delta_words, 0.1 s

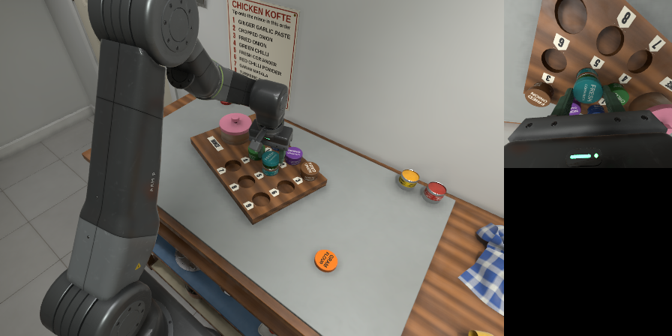R 59 601 638, 7 98 16, -92 0 39, 55. Base. Camera 701, 0 71 70, 100 0 0

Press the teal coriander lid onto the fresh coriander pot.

R down 15 close 11 B500500500
